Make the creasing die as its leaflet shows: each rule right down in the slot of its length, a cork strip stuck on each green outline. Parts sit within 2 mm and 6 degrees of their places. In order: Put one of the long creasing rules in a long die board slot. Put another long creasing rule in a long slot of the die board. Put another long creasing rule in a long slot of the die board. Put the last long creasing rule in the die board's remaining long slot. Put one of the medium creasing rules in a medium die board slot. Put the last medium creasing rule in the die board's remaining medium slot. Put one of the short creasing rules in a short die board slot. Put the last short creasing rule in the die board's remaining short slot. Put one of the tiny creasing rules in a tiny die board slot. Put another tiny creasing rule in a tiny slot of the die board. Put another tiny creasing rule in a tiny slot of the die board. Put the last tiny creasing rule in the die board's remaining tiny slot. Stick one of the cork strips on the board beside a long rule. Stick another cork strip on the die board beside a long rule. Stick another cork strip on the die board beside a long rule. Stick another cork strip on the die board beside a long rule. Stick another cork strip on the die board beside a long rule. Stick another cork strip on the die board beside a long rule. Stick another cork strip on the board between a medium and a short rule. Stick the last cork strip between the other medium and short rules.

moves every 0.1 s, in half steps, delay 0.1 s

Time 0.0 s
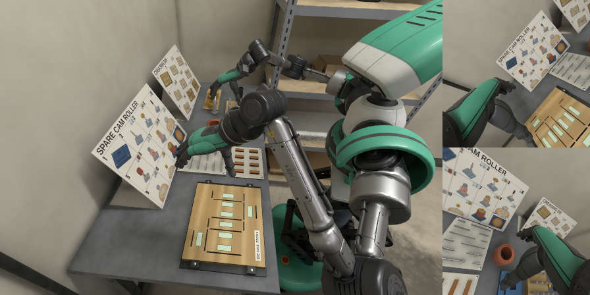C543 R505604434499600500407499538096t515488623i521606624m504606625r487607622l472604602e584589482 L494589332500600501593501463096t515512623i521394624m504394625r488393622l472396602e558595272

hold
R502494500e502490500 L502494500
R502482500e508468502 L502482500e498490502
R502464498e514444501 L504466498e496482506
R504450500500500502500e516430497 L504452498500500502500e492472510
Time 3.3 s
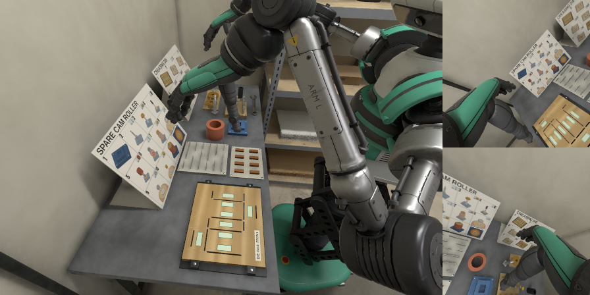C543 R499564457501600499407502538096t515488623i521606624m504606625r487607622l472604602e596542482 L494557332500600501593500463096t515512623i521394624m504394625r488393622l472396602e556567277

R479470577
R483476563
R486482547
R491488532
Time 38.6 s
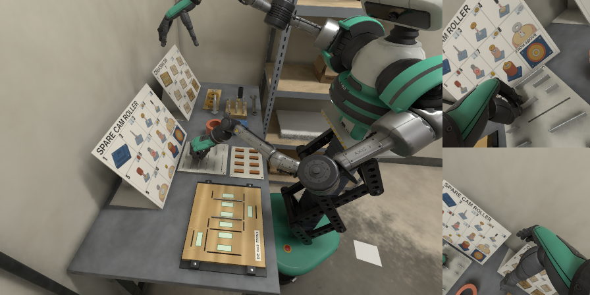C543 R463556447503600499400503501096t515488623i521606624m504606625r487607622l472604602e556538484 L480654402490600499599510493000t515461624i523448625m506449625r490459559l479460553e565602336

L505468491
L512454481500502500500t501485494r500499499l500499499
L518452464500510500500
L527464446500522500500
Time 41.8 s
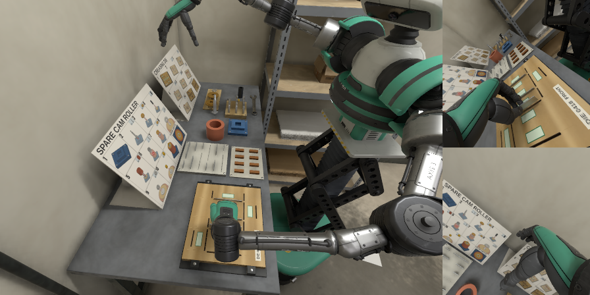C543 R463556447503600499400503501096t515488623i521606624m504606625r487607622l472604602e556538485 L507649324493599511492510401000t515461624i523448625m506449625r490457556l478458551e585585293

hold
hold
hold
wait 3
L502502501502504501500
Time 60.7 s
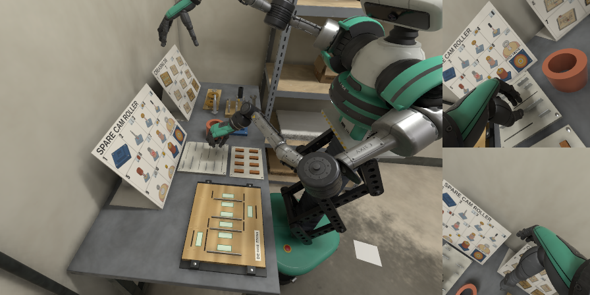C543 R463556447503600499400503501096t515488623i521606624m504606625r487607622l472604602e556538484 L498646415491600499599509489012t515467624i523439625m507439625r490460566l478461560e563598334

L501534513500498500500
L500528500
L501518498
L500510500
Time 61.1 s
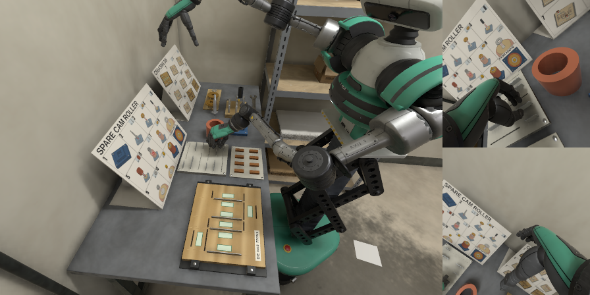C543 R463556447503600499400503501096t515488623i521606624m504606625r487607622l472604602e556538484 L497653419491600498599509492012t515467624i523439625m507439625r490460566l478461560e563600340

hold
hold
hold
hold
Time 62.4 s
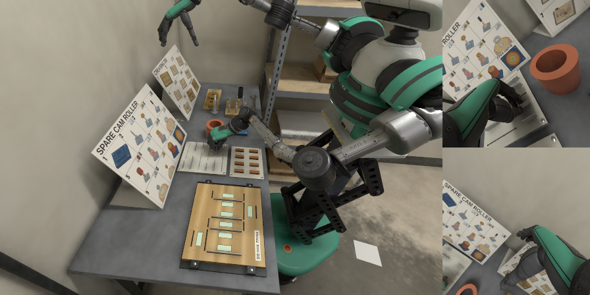C543 R463556447503600499400503501096t515488623i521606624m504606625r487607622l472604602e556538484 L497655419491600499599509492000t515459624i524446625m506446625r490460565l478461559e563600340

Lt502485494i498508497r500500497l501499497
Lr500500497
Ll500500498
L500496500r500500497l500500498
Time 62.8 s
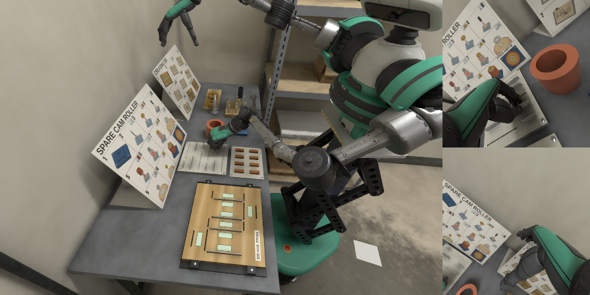C543 R463556447503600499400503501096t515488623i521606624m504606625r487607622l472604602e556538484 L497655419491600499599509492000t515459624i523446625m507447625r491460561l479460555e563600340

L500492500
L500488500r499499497l500499498
L502484501
L503480499
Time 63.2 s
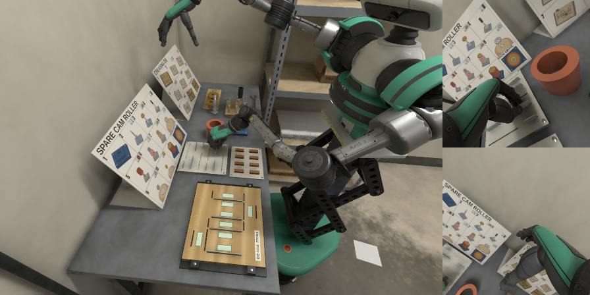C543 R463556447503600499400503501096t515488623i521606624m504606625r487607622l472604602e556538484 L497654419491600499599509492000t515459624i523447625m507447625r490460558l479460553e563600340

L499468491r500499499l500499499
L498454478
L497452454
L497464426498500499500r500499499l500499499e505478431
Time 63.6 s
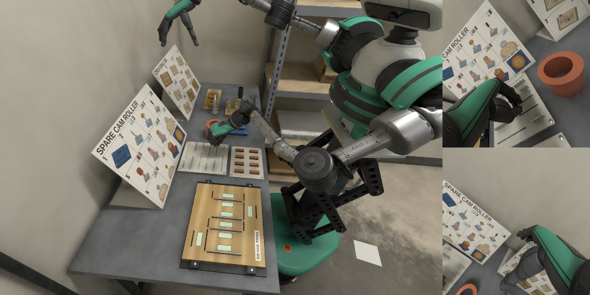C543 R463556447503600499400503501096t515488623i521606624m504606625r487607622l472604602e556538484 L497646416490600499599510492000t515459624i523447625m507447625r490459557l478459552e562599337

L495482402e516480416
L494492388e527480409
L494498384e535482411
L494498384498500499500e540478415
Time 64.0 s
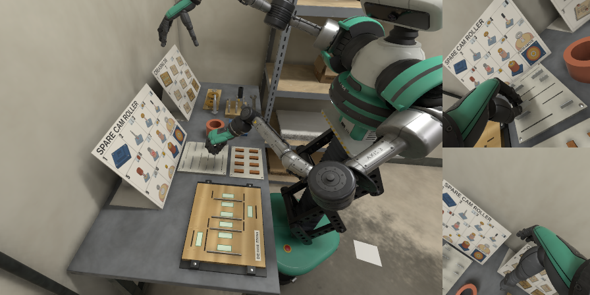C543 R463556447503600499400503501096t515488623i521606624m504606625r487607622l472604602e556539484 L496643397490600498599509491000t515459624i523447625m507447625r490458556l478458551e565595322

L496500385e542478420
L494500384e544474425
L494502384498500499500e546470430
L493498386
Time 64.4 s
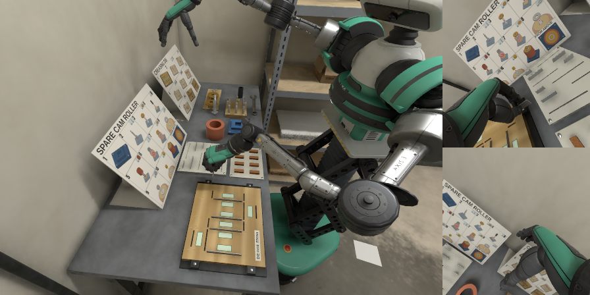C543 R463556447503600499400503501096t515488623i521606624m504606625r487607622l472604602e556539484 L495643373490599497599509491000t515459624i523447625m507447625r490458556l478458551e574590305

L494498384
L496500385498500499500
L496500385
L493498386
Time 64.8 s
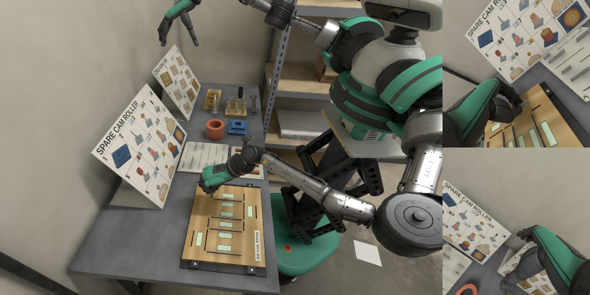C543 R463556447503600499400503501096t515488623i521606624m504606625r487607622l472604602e556538484 L494643350491599496599509491000t515459624i523447625m507447625r490458556l478458551e584584293

L493500386
L495500391
L496504404497500501500
L496508421
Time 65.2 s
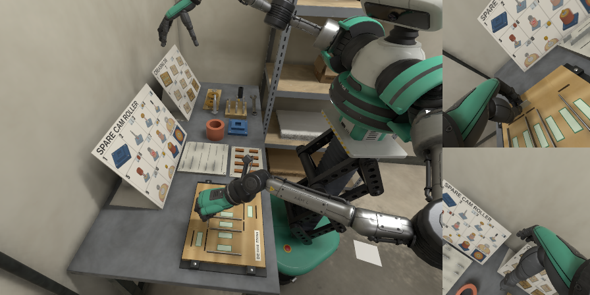C543 R463556447503600499400503501096t515488623i521606624m504606625r487607622l472604602e556538484 L493643328490599495599509491000t515459624i523447625m507447625r490458556l478458551e592578286

L498518445e509488493
L497524469
L498524489
L501522498
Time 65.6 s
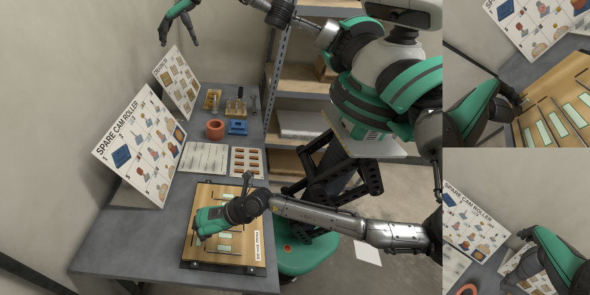C543 R463556447503600499400503501096t515488623i521606624m504606625r487607622l472604602e556538484 L492646318490599494599509491000t515459624i523447625m507447625r490458556l478458551e595575284

L502514501
L502506501
hold
hold
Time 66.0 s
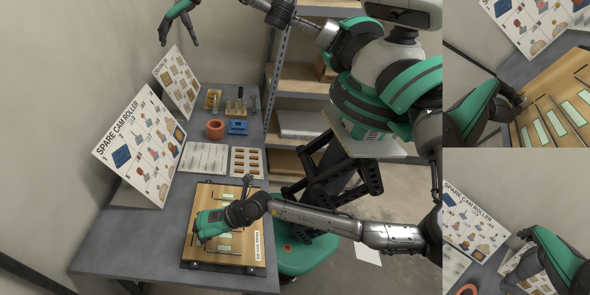C543 R463556447503600499400503501096t515488623i521606624m504606625r487607622l472604602e556538484 L492649318490599494599509491000t515459624i523447625m507447625r490458556l478458551e595577285

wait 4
L499506502501500503500
L497510501500500504500
L497512501
L497506501
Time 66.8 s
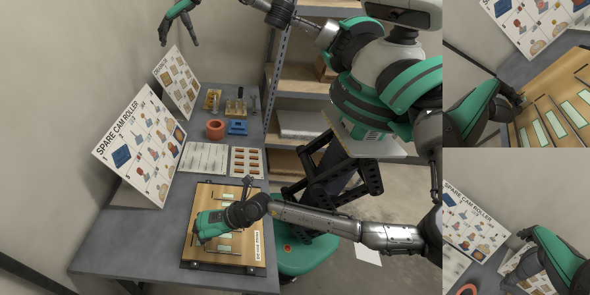C543 R463556447503600499400503501096t515488623i521606624m504606625r487607622l472604602e556538484 L491650318488599494599511491000t515459624i523447625m507447625r490458556l478458551e595577285

L499506502
L500504500
L500506500
L500506500502500501500
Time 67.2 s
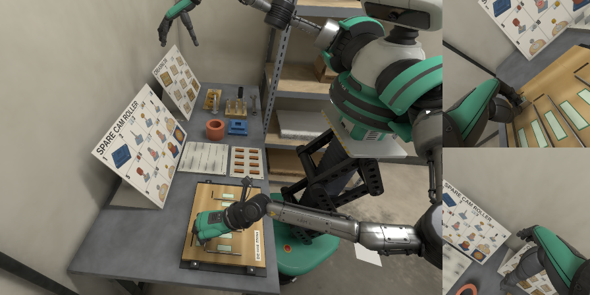C543 R463556447503600499400503501096t515488623i521606624m504606625r487607622l472604602e556538484 L491652318488599495599511491000t515459624i523447625m507447625r490458556l478458551e594578285

L500504500504500500500
L501502498504500500500
hold
hold
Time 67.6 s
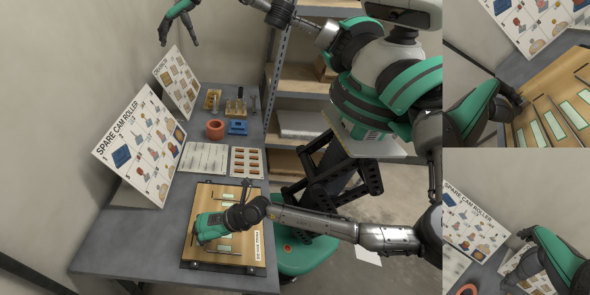C543 R463556447503600499400503501096t515488623i521606624m504606625r487607622l472604602e556538484 L491652318488599497599511491000t515459624i523447625m507447625r490458556l478458551e594578285

hold
L500502500504500500500t501486495i499508497r500499500
L501504498506500500500
hold
L501502498
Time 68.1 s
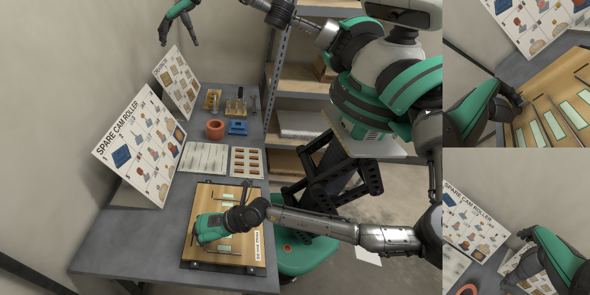C543 R463556447503600499400503501096t515488623i521606624m504606625r487607622l472604602e556538484 L491653318488599499599512491000t515459624i524447625m507447625r490457556l478458551e594578285

L500500500
hold
hold
Lt501489496i499505498m499506498
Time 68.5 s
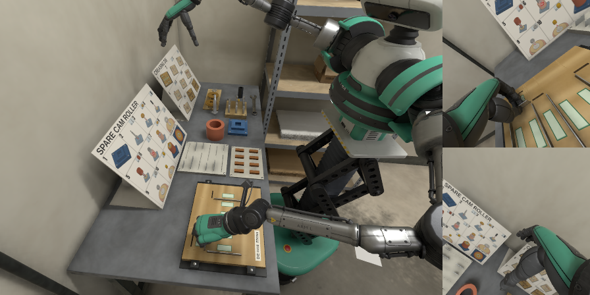C543 R463556447503600499400503501096t515488623i521606624m504606625r487607622l472604602e556538484 L491653318488599500599512491000t515459624i524447625m507447625r490457556l478458551e595578285

Lt500496499i500502499m499502499
L500500500501500498500t500501500i500499500m500499500
Lt500501500i500499500
L500498500t500502500i500498500m501498500
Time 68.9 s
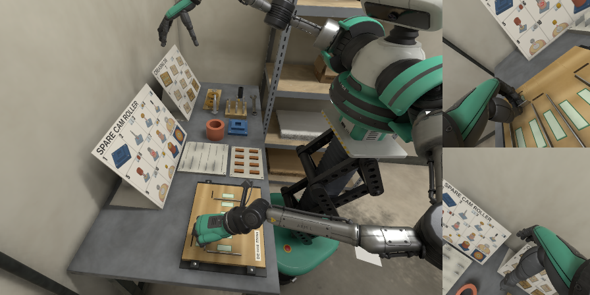C543 R463556447503600499400503501096t515488623i521606624m504606625r487607622l472604602e556538484 L491653318489599500599511491000t515460624i524446625m507446625r490457556l478458551e594578285

L500496500t500502500i500498500m500498500
L500488500t500504500i500495500m500495500r500501501l500501501
L500478504t500504500r500500503l501502504
L500464517m499497500r500501504l500501503
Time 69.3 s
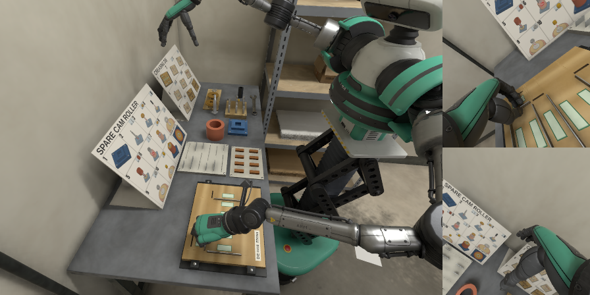C543 R463556447503600499400503501096t515488623i521606624m504606625r487607622l472604602e556538484 L491653318489599500599511491005t515463624i524443625m507443625r490457556l478458551e594578285

L501456535t500502500r500502507l501502505
L501464563l500500503
L501478586r500501505l500500503
L502492606l500500502
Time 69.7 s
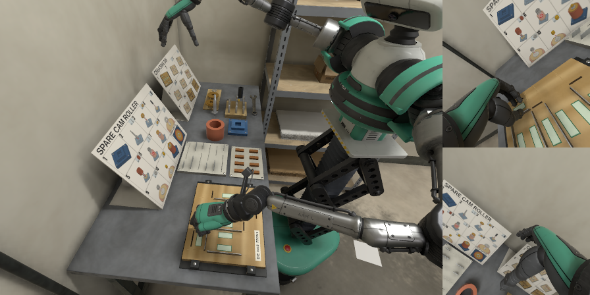C543 R463556447503600499400503501096t515488623i521606624m504606625r487607622l472604602e556538484 L491645324489599500599511491011t515466624i524440625m506440625r490460563l478460556e594577285

L501498612e458526531
L503500615
L501498614498500499500l501500501
L501500614
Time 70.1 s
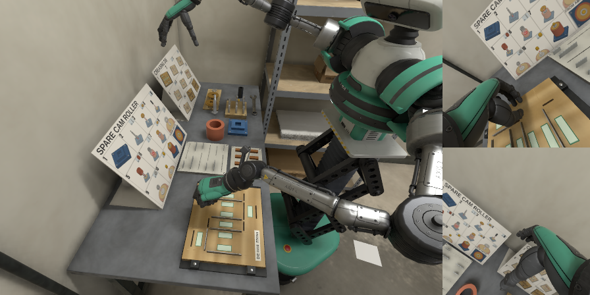C543 R463556447503600500400503501096t515488623i521606624m504606625r487607622l472604602e556538484 L491645346489599500599511491012t515466624i524440625m506440625r490460566l478460558e586582291

L494498614l500501501
L484500612e442528567
L472498609
L459498604
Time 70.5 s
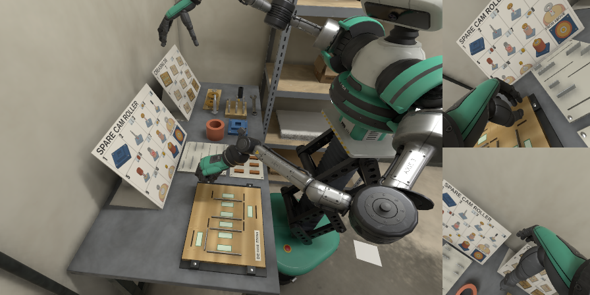C543 R463556447503600500400503501096t515488623i521606624m504606625r487607622l472604602e556538484 L490645369490599499599510492012t515466624i524440625m506440625r490460566l479461560e576589302

L448498600
L440500588498500499500
L436504576
L446516556
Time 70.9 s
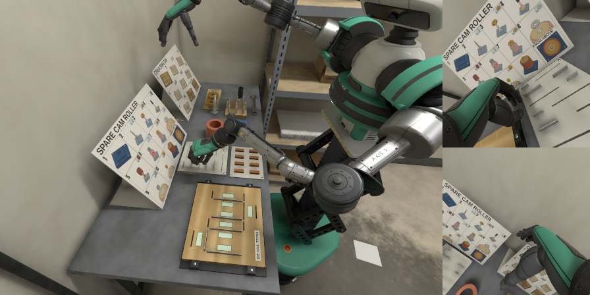C543 R463556447503600500400503501096t515488623i521606624m504606625r487607622l472604602e556538484 L481645389491600499599509491012t515467624i524440625m506440625r490460566l478461560e564592321

L459530540
L478536519
L491534507e497504518
L499526497
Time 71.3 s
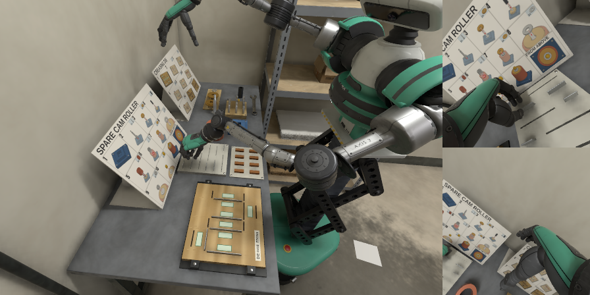C543 R463556447503600499400503501096t515488623i521606624m504606625r487607622l472604602e556538484 L472649398491600499599509491012t515467624i524440625m506440625r490460566l478461560e560593335

L501518498
L501510498
hold
hold
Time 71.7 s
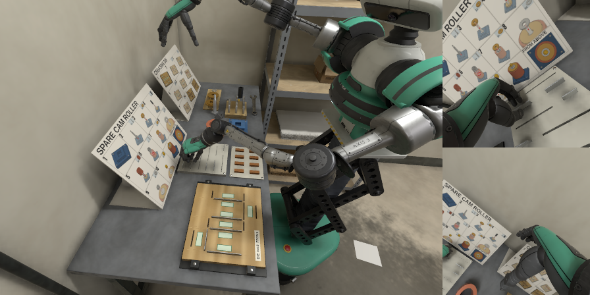C543 R463556447503600499400503501096t515488623i521606624m504606625r487607622l472604602e556539484 L472654398491600499599509491012t515467624i524440625m506440625r490460566l478461560e560594336

hold
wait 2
L500504500t500497500i499503500m500503500
L500508500t500495500i499505500m500505500
L500506500502500501500i500505500m500505500
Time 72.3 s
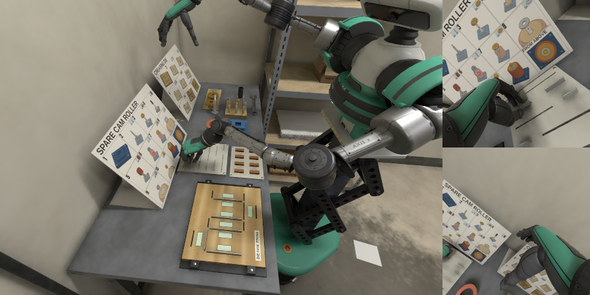C543 R463556447503600499400503501096t515488623i521606624m504606625r487607622l472604602e556539484 L472654398491600499599509491009t515465624i524442625m506442625r490460566l478461560e560594336

L500502500t500496500i500505500m500505500
Lt500496500i500505500m500505500
Lt500496500
Lt501494498i499503499m500502499
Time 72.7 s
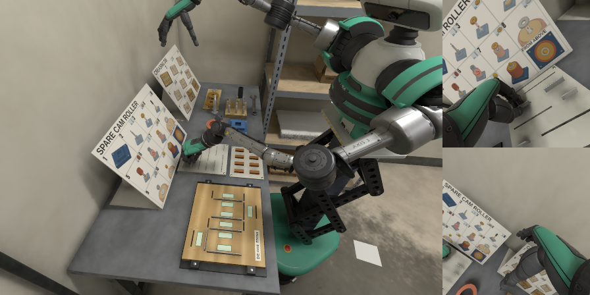C543 R463556447503600499400503501096t515488623i521606624m504606625r487607622l472604602e556539484 L472655398490600500599510492000t515462625i524447626m506447626r490460566l478461560e560595336

Lt502488495i498505497m499504497r500500497l501499498
Lt502483492i498507496m499507495
Lr500500497l501499497
Lt502484494i498509497m500508496r500500497
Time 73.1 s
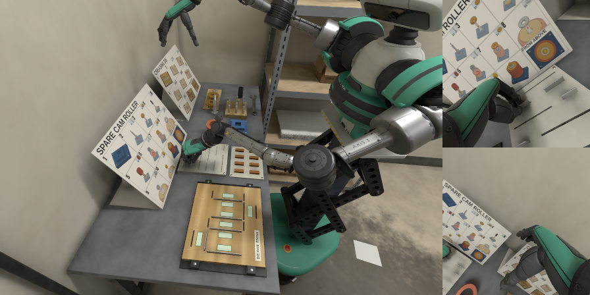C543 R463556447503600499400503501096t515488623i521606624m504606625r487607622l472604602e556539484 L472655398490600500599510492000t515459624i523447625m506447625r490460563l479460558e560595336

Ll500500498
L500496500r500500497l500500498
L500492500
L500488500r500500497l500499498
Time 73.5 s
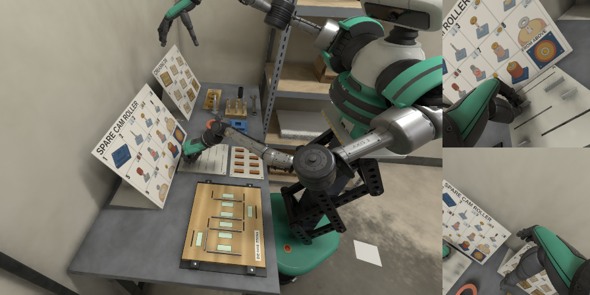C543 R463556447503600499400503501096t515488623i521606624m504606625r487607622l472604602e556539484 L472655398490600500599510492000t515460624i523448626m507447625r491460560l479460555e560595336

L500484500
L503480499r499499498l500499498
L507468494
L515454484
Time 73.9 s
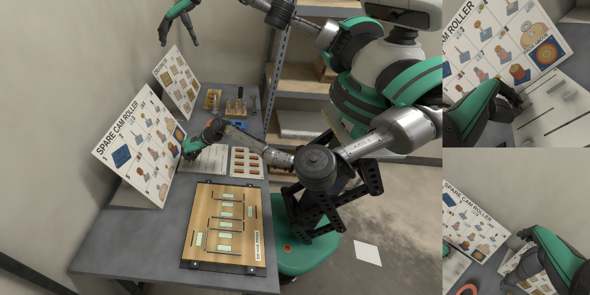C543 R463556447503600499400503501096t515488623i521606624m504606625r487607622l472604602e556539484 L472651398490600499599510492000t515460624i523448625m507447625r490459558l478459553e560594335

L529452469r500499499l500499498
L548464448498500499500
L565482431
L574492419496500499500r500498499e548490405
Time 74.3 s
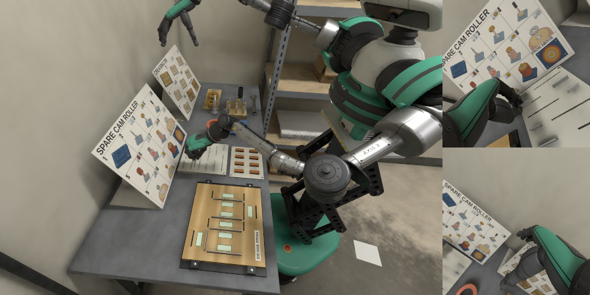C543 R463556447503600499400503501096t515488623i521606624m504606625r487607622l472604602e556539484 L479643390490599499599510492000t515460624i523448625m507447625r490458556l478458551e562592325

L578498416e554486405
L580500415e561482410
L580502415496500499500e568480415
L580500415
